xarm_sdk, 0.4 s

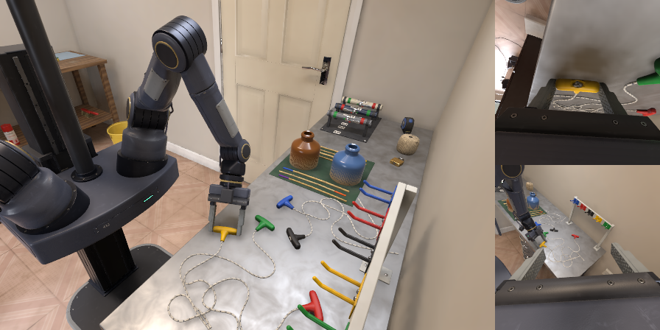R 245 -245 474, 74 56 -38, 68 -63 38, 110. L 432 115 16, 25 -57 -78, 91 41 0, 70. Base. Camera 777 -297 601, -46 69 -56, 83 56 2
right.set_servo_cartesian([244.9, -245.1, 473.8, 135.4, -57.7, 86.7])
right.set_gripper_position(850)
left.set_servo_cartesian([431.7, 114.5, 15.8, 180.0, 38.4, 114.1])
left.set_gripper_position(538)
base.move(0.0, 0.0, 0.0)

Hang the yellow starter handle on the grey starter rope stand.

right.set_servo_cartesian([245.0, -245.0, 473.8, 135.3, -57.6, 86.7])
left.set_servo_cartesian([432.4, 114.9, 15.8, 180.0, 38.4, 114.1])
left.set_gripper_position(457)
base.move(0.1, 0.0, 0.0)
